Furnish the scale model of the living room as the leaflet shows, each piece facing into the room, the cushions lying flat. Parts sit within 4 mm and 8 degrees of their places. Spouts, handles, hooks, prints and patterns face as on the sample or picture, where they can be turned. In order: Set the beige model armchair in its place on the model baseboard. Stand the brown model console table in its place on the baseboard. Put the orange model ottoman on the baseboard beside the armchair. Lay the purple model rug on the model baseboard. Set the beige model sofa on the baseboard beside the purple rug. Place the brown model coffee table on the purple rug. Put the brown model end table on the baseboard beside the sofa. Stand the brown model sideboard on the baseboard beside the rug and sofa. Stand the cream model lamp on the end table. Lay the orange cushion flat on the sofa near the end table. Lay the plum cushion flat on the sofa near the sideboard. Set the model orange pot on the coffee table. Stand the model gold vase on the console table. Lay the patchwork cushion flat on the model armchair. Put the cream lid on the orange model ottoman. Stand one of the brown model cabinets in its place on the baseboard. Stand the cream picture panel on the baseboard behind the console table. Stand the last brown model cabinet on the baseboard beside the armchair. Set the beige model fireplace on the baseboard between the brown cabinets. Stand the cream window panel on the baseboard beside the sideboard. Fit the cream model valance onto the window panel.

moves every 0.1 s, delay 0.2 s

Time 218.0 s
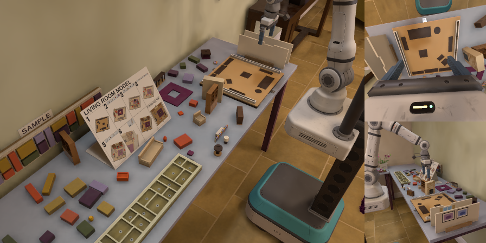C542 R612705639500600500438500421110e658604571

hold
R494501495
R486504486
R474508475500501500500
R464511466
R458513460500501500500
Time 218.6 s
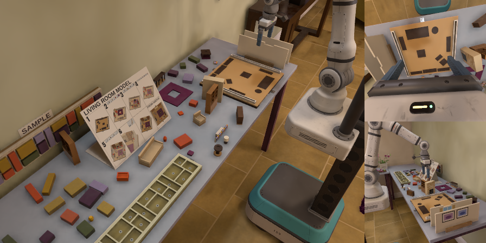C542 R607707634500600501438500422110e657604570

R455513457500502500462
R454514455
R454514455499502500500
R454514456
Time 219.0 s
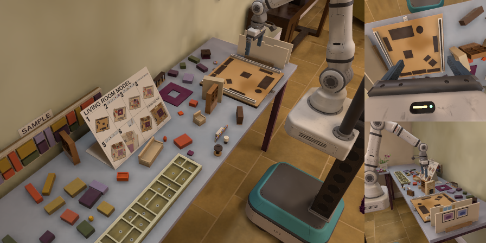C542 R591711619500600501436501423109e652604568

R454514456500502501500
R453514456500502501500
R453514455500502501500
R453514456499502500500
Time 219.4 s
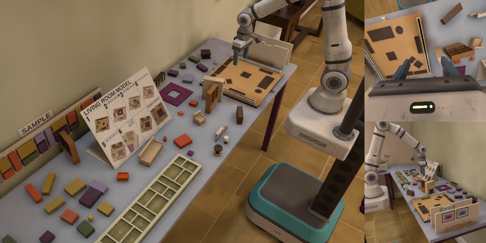C542 R573717601500600501434501425073e642607566

R454514456499502500500
R454515456499502501500
R454516456500502501500
R454520457500502501500
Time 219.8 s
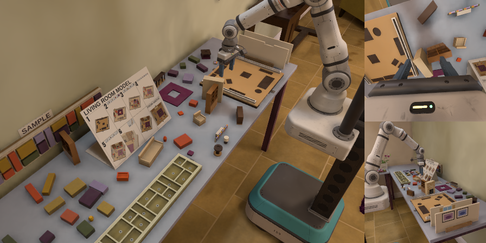C542 R554723583501600500432501426072e629612562

R455525458500502500500
R459533462499502500500
R464541467499502501500
R472548474
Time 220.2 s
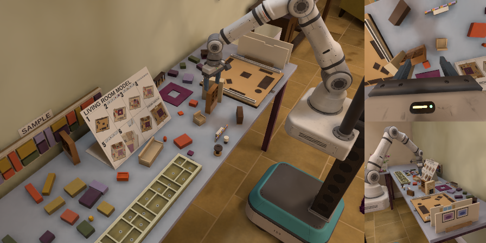C542 R535732565501600501430501428072e613620557

R480553481500501501500
R488548489500501500500
R494537496
R499522499
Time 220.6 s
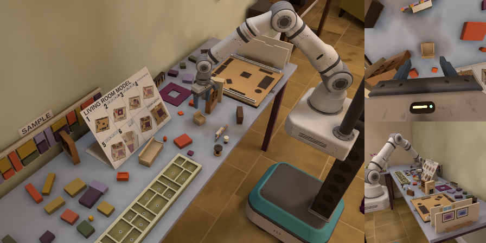C542 R525752555500600500429501430072e599634552

hold
R500501500
hold
hold
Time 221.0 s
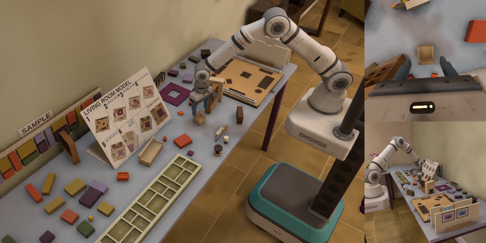C542 R524759555500600500429500430072e593640552

R500502500
R499506500500501500500
R498513499
R499520499
R500522500
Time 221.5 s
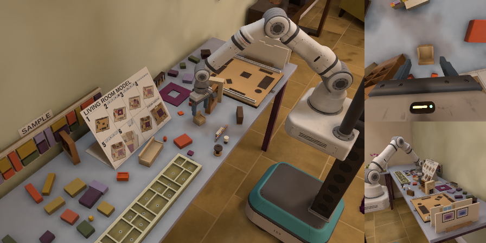C542 R524761555500600500428500431072e592642552

R500522500
R500519500
R500516500
R501510500
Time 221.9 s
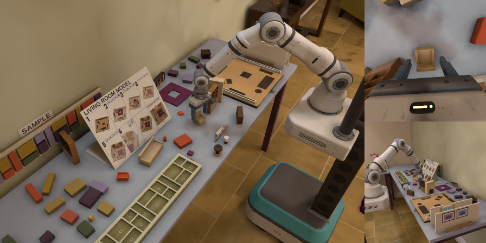C542 R523770555500600500428500431072e589647552

hold
R500501500
R500500500500500501472
R500500500
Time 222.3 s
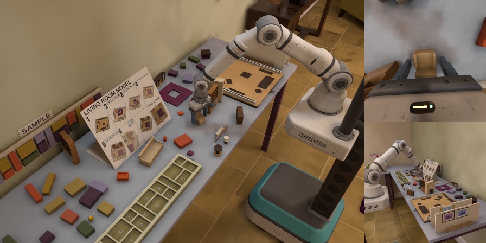C542 R524774555500600500428500431072e588648552

hold
hold
hold
hold
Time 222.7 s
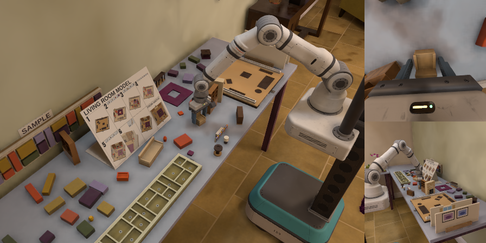C542 R523774555500600500428500431055e588648552

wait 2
R500499500500500500496
R500494500e500495500
R500486500e500487500
R500480500e499481500
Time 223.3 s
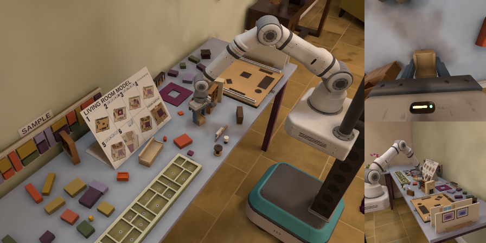C542 R523773555500600500428500431047e588648552

R501482500e499482500
R500489500e499489500
hold
R500499500
